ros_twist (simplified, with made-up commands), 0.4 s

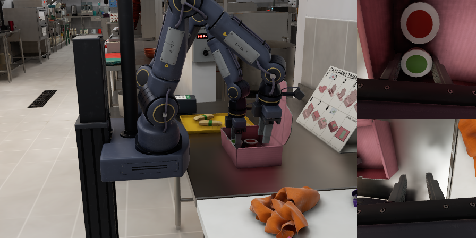R 383 -274 962, 0 26 -97, 1 -97 -26, 35. L 375 38 823, 0 12 -99, 1 -99 -12, 53. Base. Camera -1 -1405 1366, 10 95 -28, 99 -11 -2

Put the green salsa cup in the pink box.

right_twist: {linear: {x: 0.000, y: 0.000, z: 0.000}, angular: {x: 0.00, y: 0.00, z: 0.00}}
right_gripper: {position: 0.035}
left_twist: {linear: {x: 0.000, y: 0.000, z: 0.000}, angular: {x: 0.00, y: 0.00, z: 0.00}}
left_gripper: {position: 0.068}
cmd_vel: {linear: {x: 0.000, y: 0.000}, angular: {z: 0.000}}
